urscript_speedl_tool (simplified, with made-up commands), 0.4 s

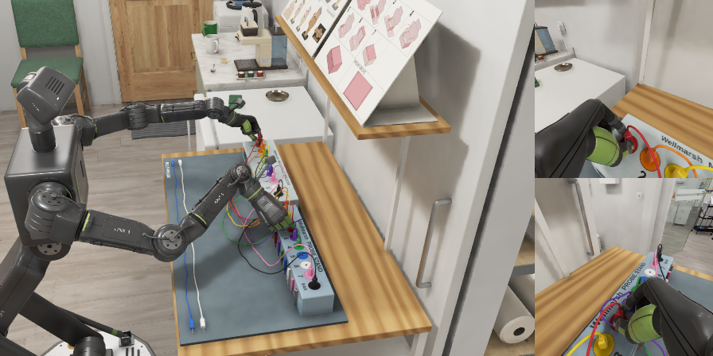R 91 1046 1370, 52 81 26, 45 0 -89, 0, tips 18 38 124, 16 58 126, 7 45 62, -10 43 56, -22 41 51. L -13 1047 1897, 52 81 -26, -45 0 -89, 0, tips 16 -37 124, 16 -57 126, 7 -45 62, -10 -43 56, -22 -41 51. Base. Camera 1148, 1 54 84, 100 -2 0

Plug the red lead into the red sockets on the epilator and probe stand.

right: speedl(in_tool([0.021, 0.000, -0.021, 0.00, 0.00, 0.00]), a=5)
right: rq_move(242)
right: set_thumb([-0.008, -0.076, 0.030])
right: set_index([-0.014, 0.074, 0.031])
right: set_middle([-0.002, -0.003, 0.025])
right: set_ring([0.000, -0.005, 0.019])
right: set_little([0.001, -0.005, 0.012])
left: speedl(in_tool([0.020, -0.003, -0.020, 0.00, 0.00, 0.00]), a=5)
left: rq_move(241)
left: set_thumb([-0.001, 0.052, 0.018])
left: set_index([-0.010, -0.056, 0.020])
left: set_middle([0.000, 0.000, 0.000])
left: set_ring([0.000, 0.000, 0.000])
left: set_little([0.000, 0.000, 0.000])
set_base([0.000, 0.000, 0.000])
